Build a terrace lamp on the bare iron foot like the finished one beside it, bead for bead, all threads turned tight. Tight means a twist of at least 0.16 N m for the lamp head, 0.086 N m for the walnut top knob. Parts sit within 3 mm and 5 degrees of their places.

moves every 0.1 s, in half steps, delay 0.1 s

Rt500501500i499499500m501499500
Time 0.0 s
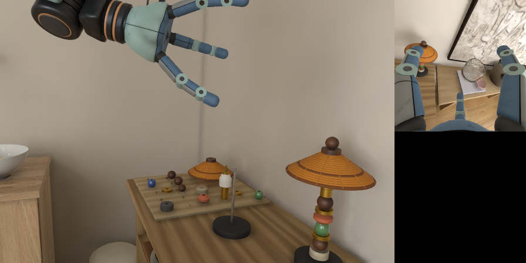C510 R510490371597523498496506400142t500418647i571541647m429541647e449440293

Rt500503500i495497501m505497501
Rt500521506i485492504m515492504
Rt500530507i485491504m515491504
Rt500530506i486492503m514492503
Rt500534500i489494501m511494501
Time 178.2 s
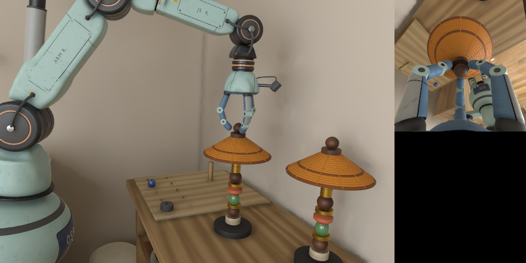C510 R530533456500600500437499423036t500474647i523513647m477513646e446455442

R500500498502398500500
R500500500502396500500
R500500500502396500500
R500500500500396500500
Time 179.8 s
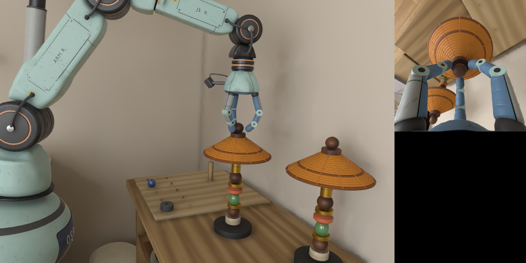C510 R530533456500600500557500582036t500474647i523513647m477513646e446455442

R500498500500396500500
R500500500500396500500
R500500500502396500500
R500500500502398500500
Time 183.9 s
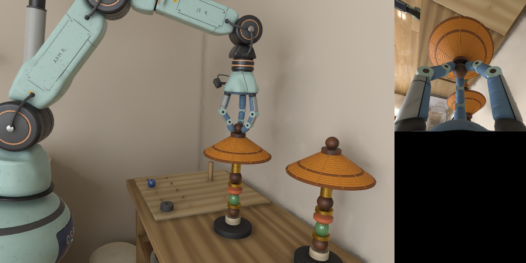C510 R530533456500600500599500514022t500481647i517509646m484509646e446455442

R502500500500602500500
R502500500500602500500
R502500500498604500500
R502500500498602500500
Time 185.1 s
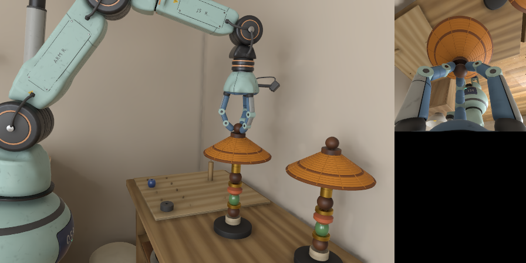C510 R530533456500600500433500426022t500481646i517510646m483509646e446455442

R500500500498580500500
R500500500500538500500
Rt500514494i483490491m516491492
Rt500512495i486491493m513492494
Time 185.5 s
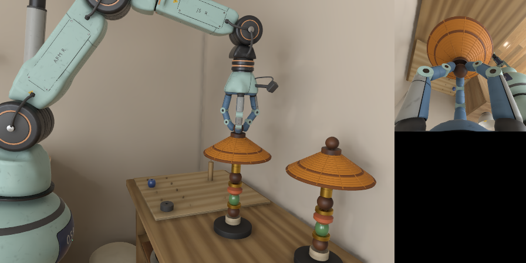C510 R530533456500600500407500464022t500481646i517510646m483509646e446455442

hold
Rt500506498i492496497m507496497
Rt500501500i499500500m501500500
Rt500498500i501501500m498501500
Rt500496499i503502499m497502499
Rt500495499i504502499m496503499
Rt500495500i504502500m496503500
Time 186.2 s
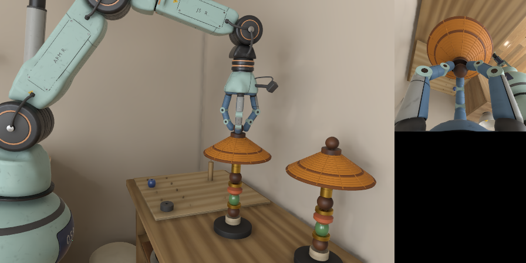C510 R530533456500600500407500464030t500477646i520512646m480511646e446455442

Rt500497500
hold
R500500500500476500500
R500500500500434500500
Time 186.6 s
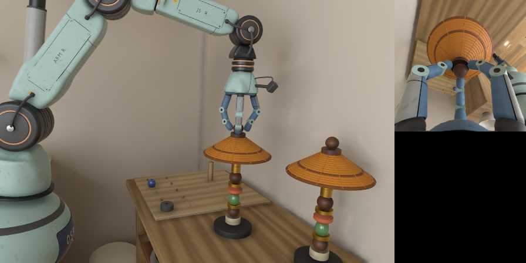C510 R530533456500600500408500461036t500474646i522513647m477513646e446455442

R500500500500404500500
R500500500502394500500
R500500500502392500500
R500500500502394500500
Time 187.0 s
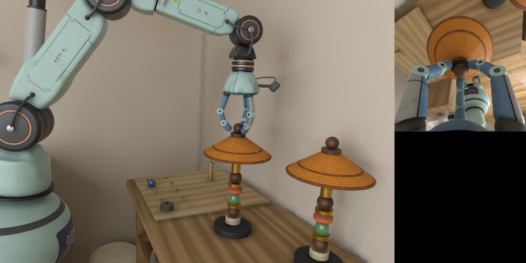C510 R530533456500600500455500410036t500474646i522513647m477513646e446455442

R500498500500394500500
R502498500500394498500
R500500502502392500500
R500500500502392500500
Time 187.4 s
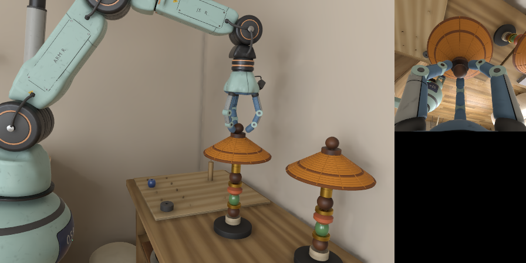C510 R530533456500600500543500410036t500474646i522513647m477513646e446455442

R500500500502392500500
R500500500500394500500
R500500500500394500500
R500500500500394500500
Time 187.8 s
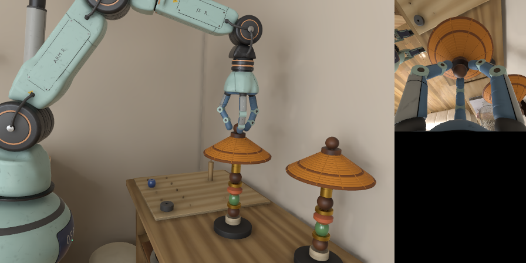C510 R530533456500600500595500470036t500474646i522513647m477513646e446455442

R500500500502394500500
R500500500502392500500
R500498500500392500500
R500498500500392500500
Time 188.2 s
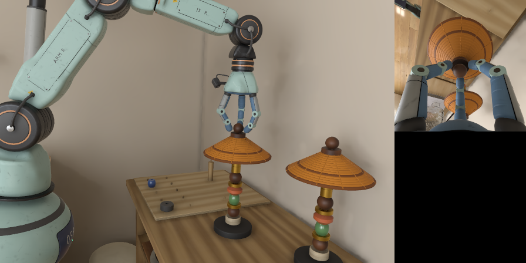C510 R530533456500600500588500548036t500474646i522513647m477513646e445455442

R500500500500394500500
R500500500500394500500
R500500500500418500500
R500500500500460500500
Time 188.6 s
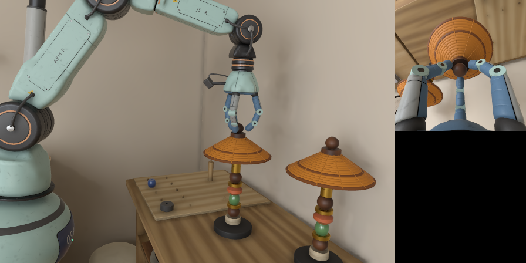C510 R530532456500600500532500595036t500474646i522513647m477513646e446455442

hold
hold
Rt500504501i495497500m504498501
hold
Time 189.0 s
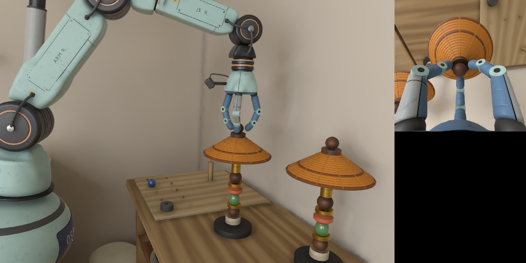C510 R530533456500600500528500596035t500474646i522513647m478513646e446455442

Rt500505500m504498500
Rt500506500i495497500m505497500
Rt500506500i495497500m505497500
Rt500501500i499499500m505497500
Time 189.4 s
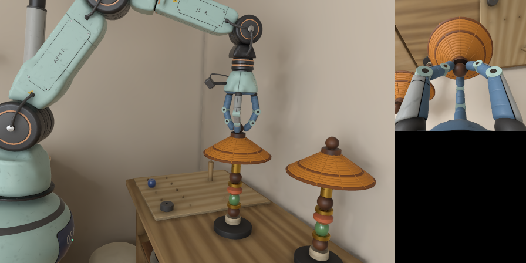C510 R530532456500600500528500596025t500479648i517510648m482510647e445455442

Rt500506497i493496496m506496496
Rt500514493i483490490m516490490
Rt500518491i479488487m519489487
Rt500517492i480488488m519489489
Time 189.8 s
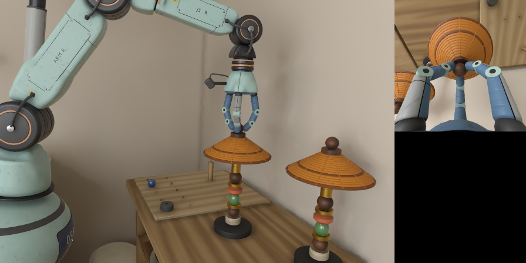C510 R530533456500600500528500596023t500480647i516510647m484509646e446455442

R500500500500508500500
R500500500500544500500
R500500500500584500500m518489490
R500500500500602500500t500517492i479488488m519489489
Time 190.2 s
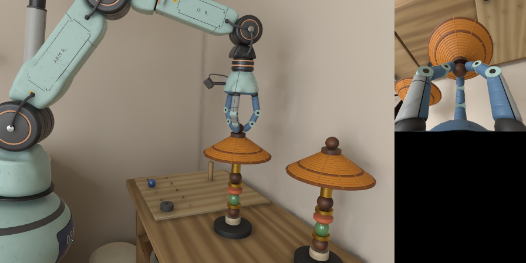C510 R530533456500600500558500582022t500480647i516509646m484510646e446455442

R500500500500604500500t500519491i477487486m522487487
R500500500500606500500t500521489i475485483m524486484
R500500502498604500500t500522488i474484482m525485483
R500500502498604500500
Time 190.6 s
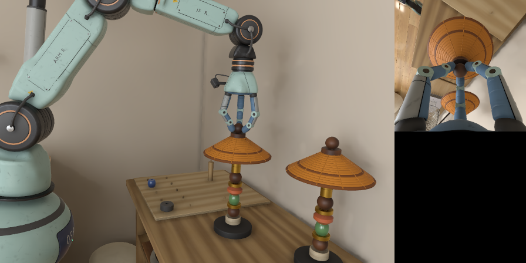C510 R530533456500600500597500525022t500481647i516509646m484510646e446455442

R502500500500606500500
R502500500500606500500
R500500500500606500500
R500502502500604500500
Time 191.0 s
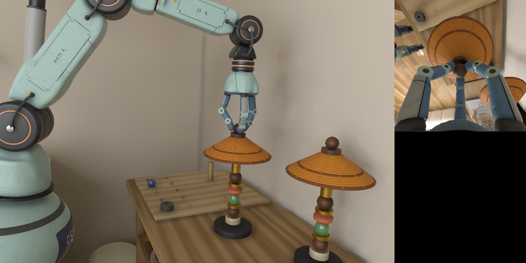C510 R530533456500600500586500449021t500481646i516509646m484510646e446455442

R502502502498608500500
R502500500498606500500
R502500500500600500500
R502500500500562500500t500521489i473486483m524483484
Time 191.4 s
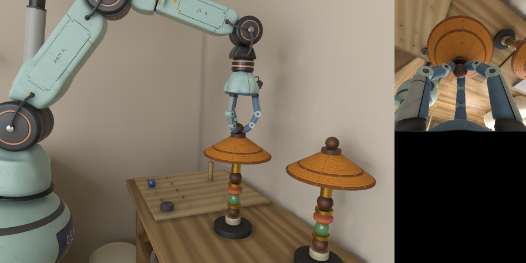C510 R530533456500600500515500401021t500481646i517507646m486512646e446455442

R502500500500522500500
Ri471489483m521481484
R502500500
Rt500517492i478491488m517486489
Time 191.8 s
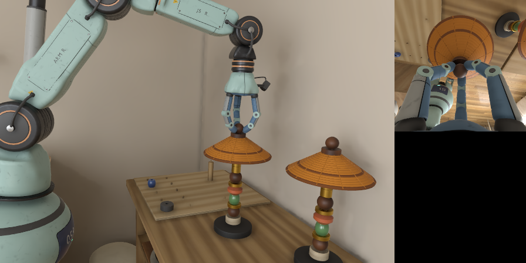C510 R530533456500600500505500400021t500481646i518507646m486512646e446455442

Rt500506498i492497497m506495497
Rt500499500i501500500m499501500
Rt500497500i503501500m498502500
Rt500495500i504502500m496502500
Rt500484499i514510500m485507500
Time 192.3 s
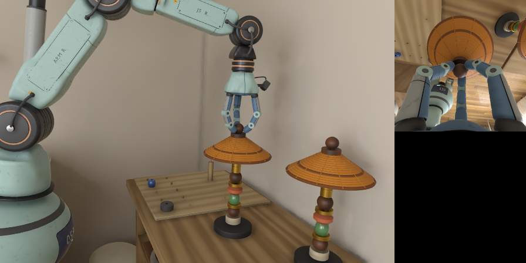C510 R530533456500600500505500400026t500478647i519508646m484513646e446455442

Ri512509500m483506500
Rt500491500i508508500m488504500
Rm495501500
Rm499499500
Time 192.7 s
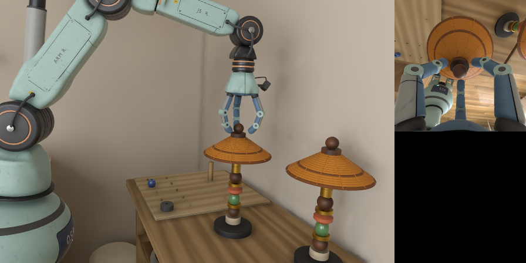C510 R530533456500600500505500400056t500464646i531517647m469519646e446455442

R500496500
R500474500
R498448500
R486430497
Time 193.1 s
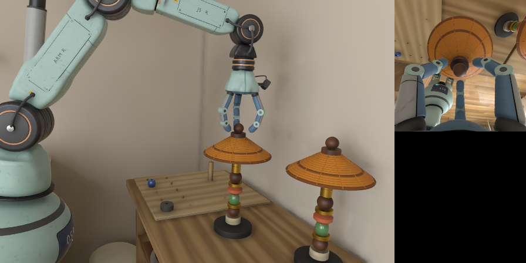C510 R530529456500600500505500400056t500464647i531518647m468518646e445454442

R472424496
R449436492
R431454489
R435468489
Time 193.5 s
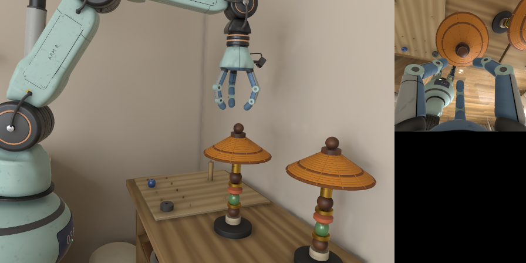C510 R522515454500600500505500400056t500464647i531518647m468518646e434448440

R451478491
R476490496
R494498500
hold
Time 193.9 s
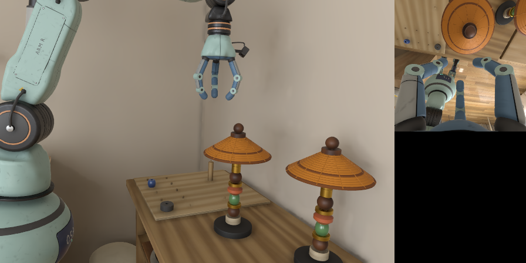C510 R513511453500600500505500400056t500464647i531518647m468518646e427445439

hold
hold
hold
hold
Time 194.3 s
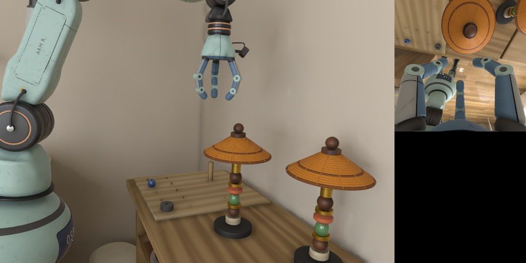C510 R513511453500600500505500400056t500464647i531518647m468518646e427445439

hold
hold
hold
hold
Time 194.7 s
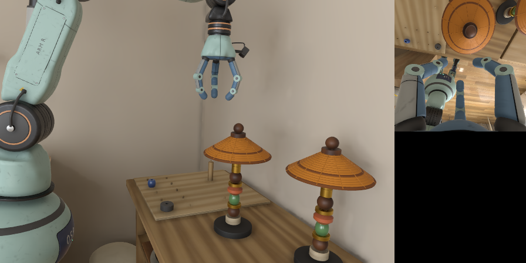C510 R513511453500600500505500400056t500464647i531518647m468518646e427445439

hold
hold
hold
hold
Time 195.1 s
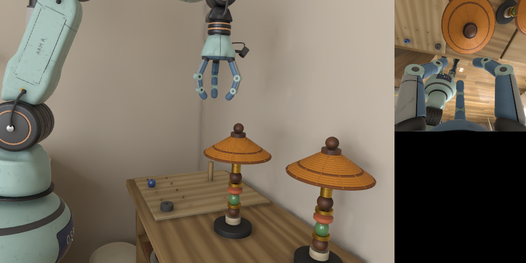C510 R513511453500600500505500400056t500464647i531518647m468518646e427445439

done
